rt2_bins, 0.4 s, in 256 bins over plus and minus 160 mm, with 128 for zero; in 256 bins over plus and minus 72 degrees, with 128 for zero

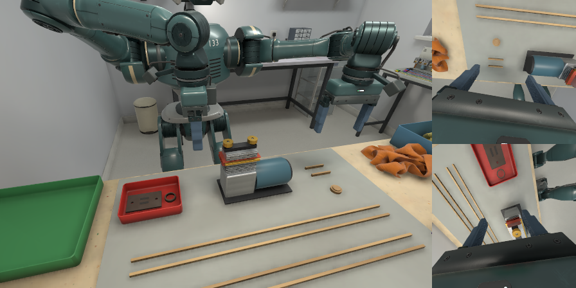R 463 -55 1031, 0 2 -100, -99 12 1, 75. L 479 318 1013, 0 0 -100, -14 -99 0, 100. Base. Camera 869 -106 1279, -81 19 -56, 23 97 0

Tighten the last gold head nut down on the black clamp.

0 137 60 123 128 128 128 23 128 128 128 128 128 128 23 128 128 128
